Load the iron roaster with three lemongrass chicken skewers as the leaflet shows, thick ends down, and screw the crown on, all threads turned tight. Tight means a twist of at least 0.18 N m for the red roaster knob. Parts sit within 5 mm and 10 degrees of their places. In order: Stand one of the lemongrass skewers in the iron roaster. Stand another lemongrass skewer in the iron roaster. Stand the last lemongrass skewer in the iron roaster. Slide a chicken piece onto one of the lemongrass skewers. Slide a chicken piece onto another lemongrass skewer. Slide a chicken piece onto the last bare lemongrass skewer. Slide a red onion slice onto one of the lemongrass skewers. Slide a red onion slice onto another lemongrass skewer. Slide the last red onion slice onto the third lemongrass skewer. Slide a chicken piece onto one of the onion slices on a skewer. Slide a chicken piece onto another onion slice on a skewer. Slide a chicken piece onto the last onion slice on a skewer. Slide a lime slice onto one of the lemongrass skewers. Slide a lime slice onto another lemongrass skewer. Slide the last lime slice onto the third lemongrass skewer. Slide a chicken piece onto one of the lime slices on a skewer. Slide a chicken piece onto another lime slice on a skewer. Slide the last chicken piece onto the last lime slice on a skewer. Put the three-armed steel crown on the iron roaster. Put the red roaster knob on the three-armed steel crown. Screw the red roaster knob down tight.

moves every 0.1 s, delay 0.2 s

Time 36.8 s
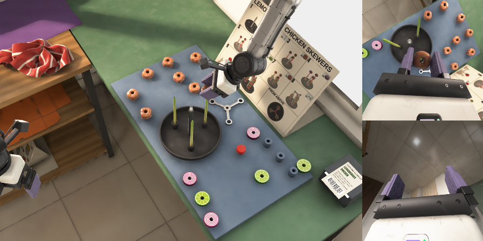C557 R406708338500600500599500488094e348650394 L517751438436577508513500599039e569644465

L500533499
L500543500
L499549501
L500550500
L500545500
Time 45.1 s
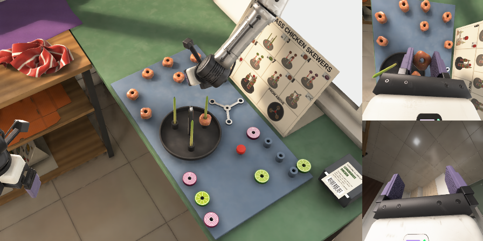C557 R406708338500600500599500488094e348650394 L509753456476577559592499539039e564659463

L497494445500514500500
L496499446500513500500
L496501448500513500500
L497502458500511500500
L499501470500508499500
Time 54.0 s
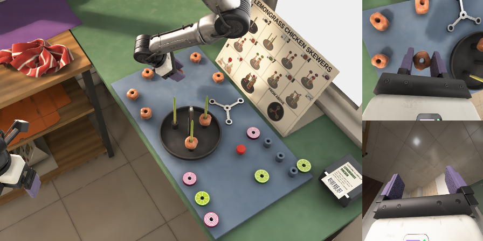C557 R406708338500600500599500488094e348650394 L498780481563577507511500401039e536699467

L498464461500520500500e510486474
L498464461499520499500
L498464461499520499500
L497466460500520499500
L497473458500520500500
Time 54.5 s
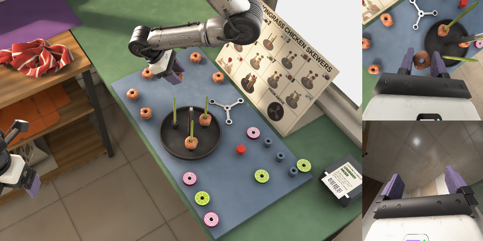C557 R406708338500600500599500488094e348650394 L497761461562577485476500403039e541692454

L496480456500520500500
L496489461499517500500
L497496469499512500500
L499500483500507500500
L500500494
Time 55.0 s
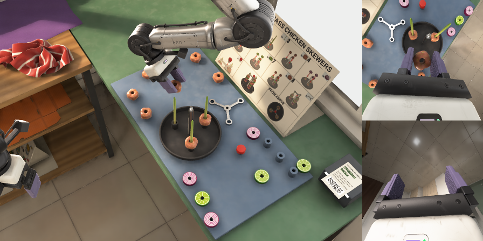C557 R406708338500600500599500488094e348650394 L495749438553577463443500418039e546683442

L500500500
hold
hold
hold
L500508500
L499517500
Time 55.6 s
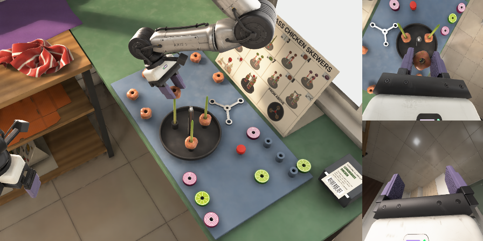C557 R406708338500600500599500488094e348650394 L495749435551577461440500420039e546682441

L499522500
L499525501e491509498
L500533500
L500542499
L499549500
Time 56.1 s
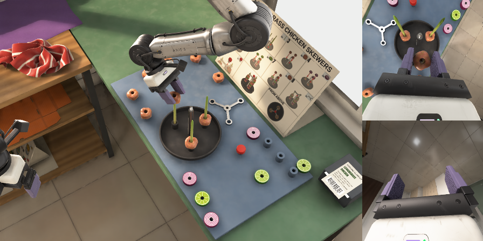C557 R406708338500600500599500488094e348650394 L495759436551577461440500420039e542687441

L499550501
L500544501
L500536500
L500525500
L500515500
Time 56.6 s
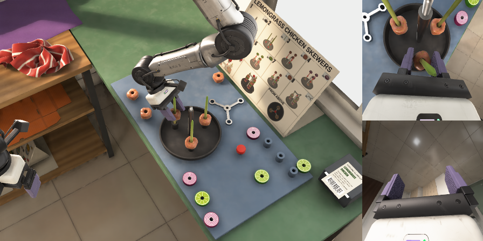C557 R406708338500600500599500488094e348650394 L495783436552576461440500420039e533696443

L500507500500500500500
hold
hold
hold
L500499500500500500517
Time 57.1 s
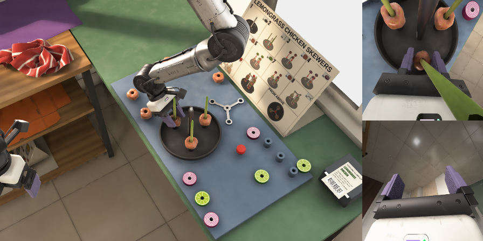C557 R406708338500600500599500488094e348650394 L495789435551577461440500420039e531698444

hold
L500500500
hold
hold
hold
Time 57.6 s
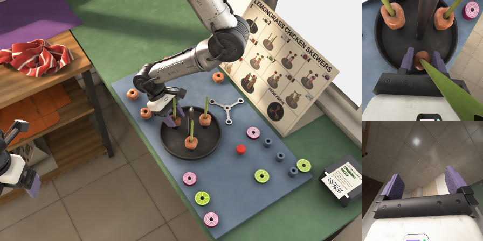C557 R406708338500600500599500488094e348650394 L495788435551577461440500420041e531698444

hold
hold
L500483500e507492495
L500465500e516485493
L501450499e522479493
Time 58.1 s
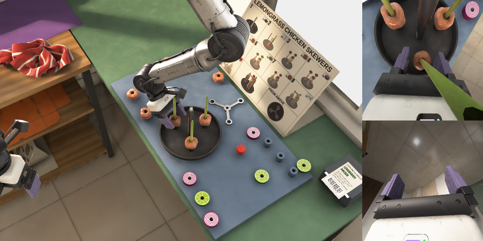C557 R406708338500600500599500488094e348650394 L495786436551577461440500420056e532697443

L501445500500500500503e523477495
L500441500
L502443496
L506453481
L512467465
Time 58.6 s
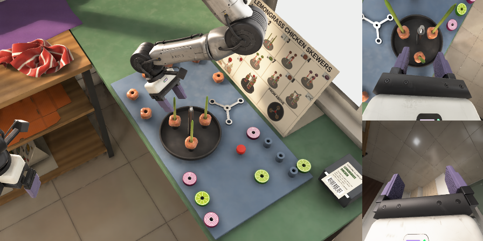C557 R406708338500600500599500488094e348650394 L495759435551577462440500420059e543685441

L516481451
L518492446
L519499444
L519502445500502500500e505481486
L517510447500505500500
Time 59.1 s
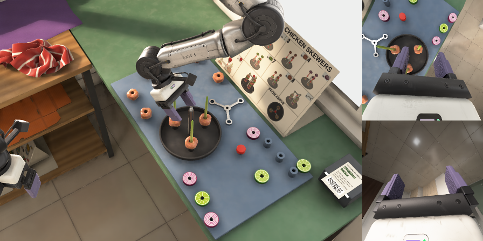C557 R406708338500600500599500488094e348650394 L503749412551577462440500420059e550673435

L517519448499509500500
L515527451500512500500
L514531452500513500500
L514533453500514500500
L513533454500514500500
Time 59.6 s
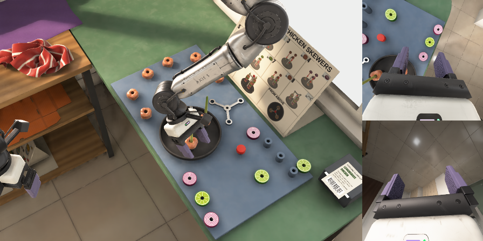C557 R406708338500600500599500488094e348650394 L513760385545577454428500430059e549670429

L514532454500514500500
L513533454500514501500e481511484
L513533454500514501500
L512531455499514500500
L510525465500512500500
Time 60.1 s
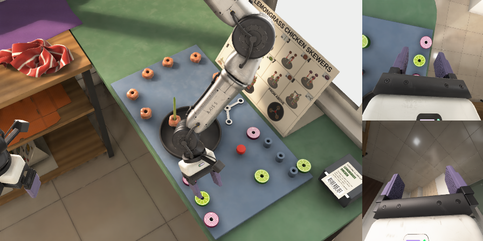C557 R406708338500600500599500488094e348650394 L520775364534577445415500448059e542674423

L506519476500508500500
L503510487500504500500
L500504496
hold
hold
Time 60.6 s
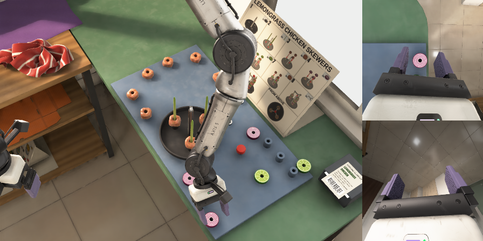C557 R406708338500600500599500488094e348650394 L524785349525577441408500461059e532681418

hold
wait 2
L499512502
L498523503
L497527503
L499523501
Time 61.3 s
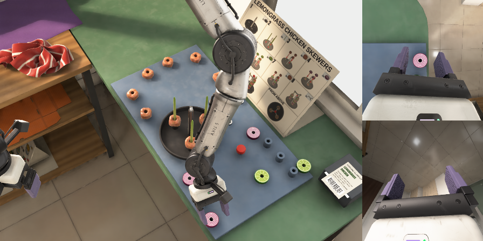C557 R406708338500600500599500488094e348650394 L524788350525577441408500461059e528685418

L501517500
L500512500
L500507501
hold
hold
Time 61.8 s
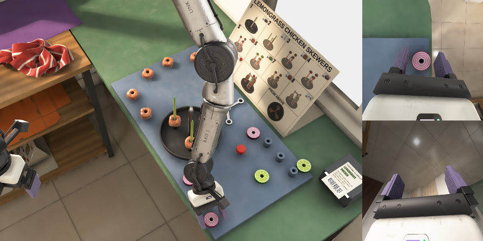C557 R406708338500600500599500488094e348650394 L523797350525577441408500461059e520691419

hold
L499500499500501500480
hold
hold
hold
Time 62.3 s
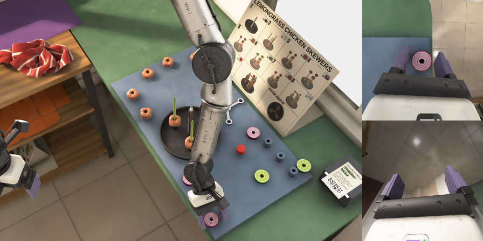C557 R406708338500600500599500488094e348650394 L523798350525577441408500462056e520692419

hold
hold
hold
L500500500500500500495
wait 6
L500485504
L500470510
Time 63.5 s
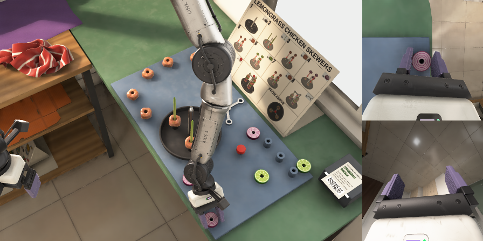C557 R406708338500600500599500488094e348650394 L523798350525577441408500462042e520692419

L503462523
L501463535
L499464542e542468517
L500464542
L501465542
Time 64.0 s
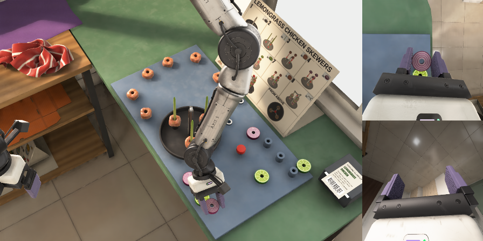C557 R406708338500600500599500488094e348650394 L523782361525577441408500462042e541677424

L500465544
L499465544
L500465542
L500468544
L500470546
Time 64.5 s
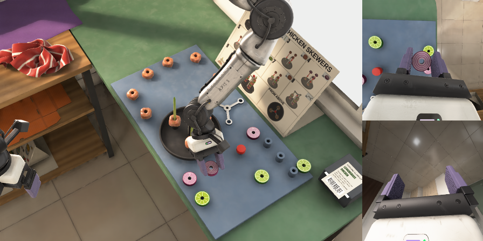C557 R406708338500600500599500488094e348650394 L522766381525577441408500462042e554665434

L500475550
L500480552
L499487554
L499492555
L499497555e503500512
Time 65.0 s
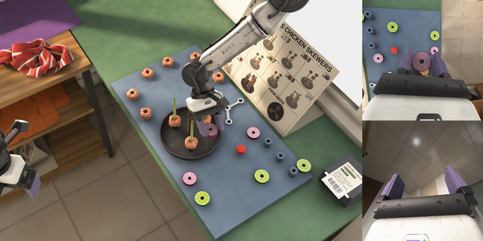C557 R406708338500600500599500488094e348650394 L522751405525577441408500462042e562654445

L500500553e501503508
L499501542
L499501530
L500501516
hold
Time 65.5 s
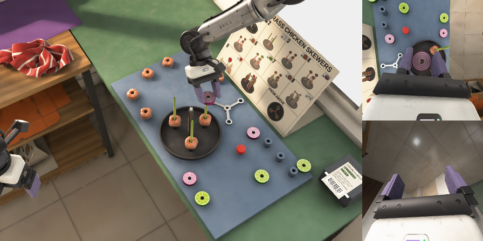C557 R406708338500600500599500488094e348650394 L520749432525576440408500462042e564654451

hold
hold
hold
L500509500
L500518500
L499525500
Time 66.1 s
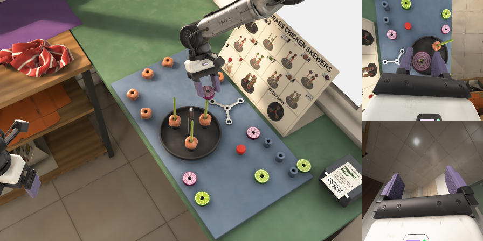C557 R406708338500600500599500488094e348650394 L520750436525577441408500462042e564656452

L500529500
L500540499
L500549500
L499549501
L499542501
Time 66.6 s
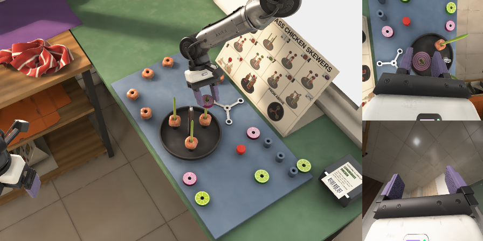C557 R406708338500600500599500488094e348650394 L520766435525576440408500462042e557669450

L500529500e486520496
L500518500
L501508499
hold
hold
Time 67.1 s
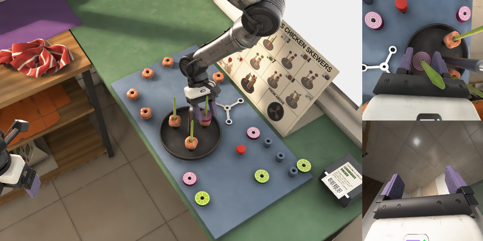C557 R406708338500600500599500488094e348650394 L520782435525576440408500462042e551679449

L500500500500500500514
hold
hold
hold
hold
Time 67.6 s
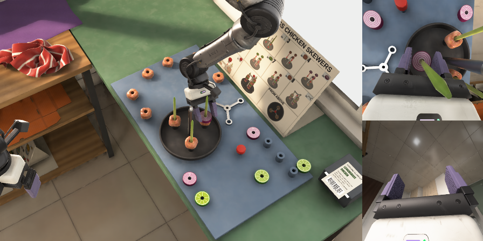C557 R406708338500600500599500488094e348650394 L520783436525577441408500462055e551679449

hold
L500485500
L500469500
L501456500
L501450500
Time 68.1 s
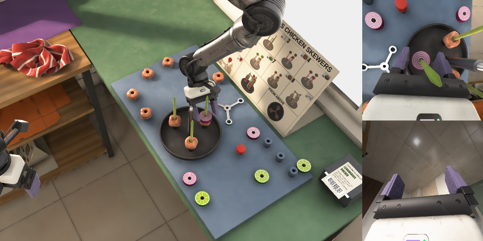C557 R406708338500600500599500488094e348650394 L520777436525577441408500462056e554675449

L502447499
L507449498
L522460495
L537475492500499500500
L546496490500497500500
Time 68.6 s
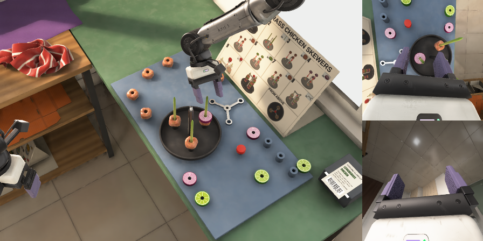C557 R406708338500600500599500488094e348650394 L522754435525577441408500461056e562659451

L546514491499494501500
L540530493499491501500
L535539495500489500500e492522491
L532543495501488499500
L531543494500488499500
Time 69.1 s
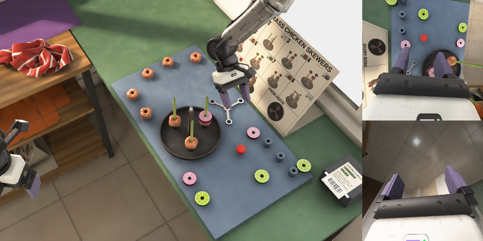C557 R406708338500600500599500488094e348650394 L544759432530577443412499453056e566649454

L531543496500488500500
L529541497500488500500
L523533497501490500500
L516523498501493500500
L508512499
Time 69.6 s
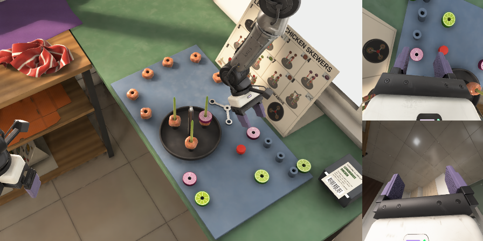C557 R406708338500600500599500488094e348650394 L560781429541576451424500435056e560664450

L503504500
hold
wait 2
L500511500
L500522500
L498526501
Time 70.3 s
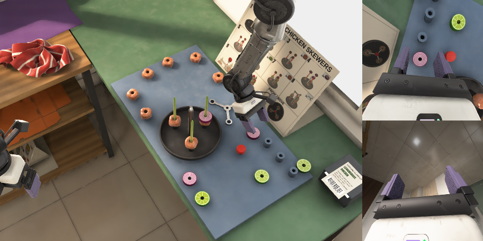C557 R406708338500600500599500488094e348650394 L563785429543577453427500432056e557670450

L499522501
L501517500
L500512500e491512497
L499506500
hold
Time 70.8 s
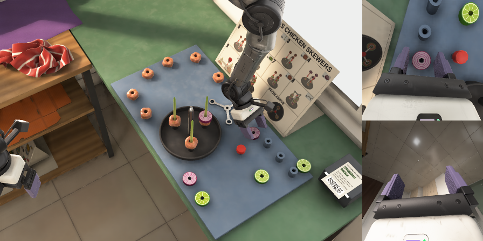C557 R406708338500600500599500488094e348650394 L563796429543577453426500432056e551679450

L501500500
hold
L500500500500500500483
hold
hold
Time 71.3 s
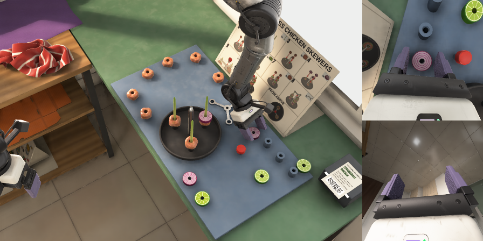C557 R406708338500600500599500488094e348650394 L563798429543577453427500432056e550681449

hold
hold
hold
hold
L500500500500500500494
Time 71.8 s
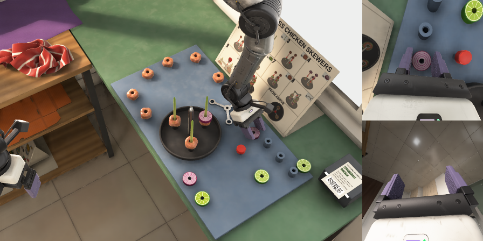C557 R406708338500600500599500488094e348650394 L563798429543577453426500432043e550681449

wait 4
L500484500
L498467500
L494453500
L486449501
L476450502
L469453502
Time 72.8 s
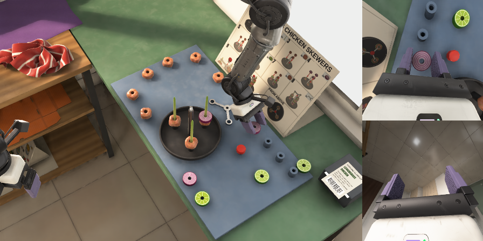C557 R406708338500600500599500488094e348650394 L562786429544577453427500432043e557670449

L464455503
L463457504
L460460504499499500500
L456465504499498500500
L450473505500496500500e495509492
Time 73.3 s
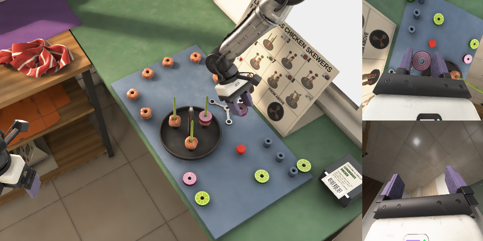C557 R406708338500600500599500488094e348650394 L546762431543577453427500432043e564654452

L447481505500495500500e489522487
L444489505500494500500
L443495507500494500500
L443499507500494500500
L446501506500493500500
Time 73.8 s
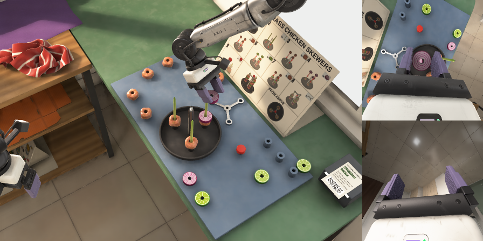C557 R406708338500600500599500488094e348650394 L521749433547577456432500427043e561660448

L456502505500494499500
L468501504500496500500
L484500502
L495500501
hold
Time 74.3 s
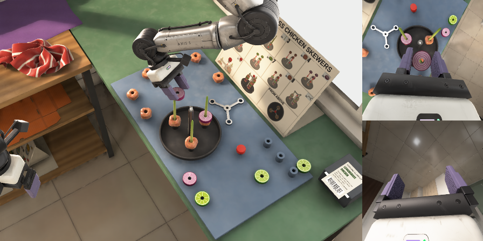C557 R406708338500600500599500488094e348650394 L497749435551577461439500421043e547681443

hold
hold
L501509500
L501518500500500499500
L500525500e492509498
